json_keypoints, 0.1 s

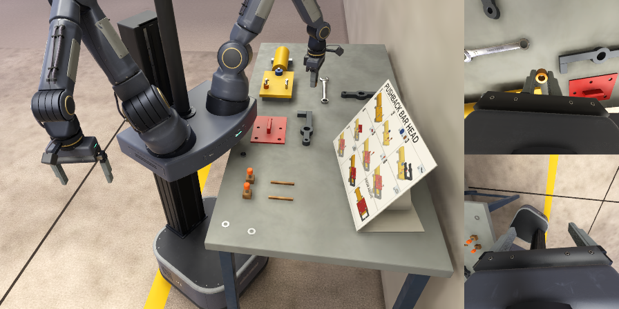R 98 -450 1075, 0 0 -100, -76 -65 0, 110. L 215 501 943, 0 0 -100, 26 -96 0, 23. Base. Camera 855 -690 1712, -52 55 -65, 76 65 -7
{"right": {"points": [97.7, -450.2, 1194.5, 147.2, -408.2, 1074.5, 48.0, -492.3, 1074.6]}, "left": {"points": [214.6, 500.5, 1062.5, 220.7, 480.1, 942.5, 209.5, 521.3, 942.5]}, "base": [0.0, 0.0, 0.000]}

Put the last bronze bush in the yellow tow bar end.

{"right": {"points": [97.5, -450.1, 1194.6, 147.2, -408.2, 1074.6, 48.0, -492.3, 1074.6]}, "left": {"points": [151.3, 504.3, 1073.1, 155.7, 495.3, 953.1, 147.8, 513.7, 953.1]}, "base": [0.1, 0.0, 0.000]}
